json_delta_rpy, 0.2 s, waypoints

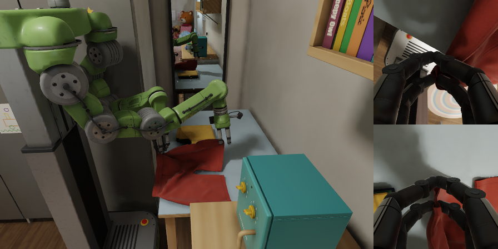R 597 44 886, 17 -1 -99, -10 -100 -1, 0, tips 18 -3 146, 18 5 148, -18 6 143, -18 -9 144. L 302 59 846, 0 -10 -99, 50 -86 9, 0, tips 19 1 146, 18 -8 147, -18 -7 147, -18 8 147. Base. Camera 401 -803 1444, 2 88 -48, 100 -4 -2

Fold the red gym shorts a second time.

{"right": {"position": {"x": 0.3, "y": 1.9, "z": -0.1}, "rotation": {"roll": -0.1, "pitch": 0.0, "yaw": 0.0}, "thumb": {"thumb_x": 0.4, "thumb_y": 32.1, "thumb_z": -24.0}, "index": {"index_x": 0.0, "index_y": -48.9, "index_z": -43.8}, "middle": {"middle_x": 0.0, "middle_y": -37.5, "middle_z": -27.9}, "ring": {"ring_x": 0.0, "ring_y": 39.2, "ring_z": -29.3}}, "left": {"position": {"x": -0.1, "y": 1.8, "z": -0.1}, "rotation": {"roll": -0.1, "pitch": 0.1, "yaw": -0.1}, "thumb": {"thumb_x": -0.2, "thumb_y": -33.0, "thumb_z": -25.7}, "index": {"index_x": 0.0, "index_y": 46.8, "index_z": -39.5}, "middle": {"middle_x": 0.0, "middle_y": 46.8, "middle_z": -40.4}, "ring": {"ring_x": 0.0, "ring_y": -47.4, "ring_z": -38.7}}, "base": {"forward": -0.4, "left": -16.7, "turn_left": 0.0}}
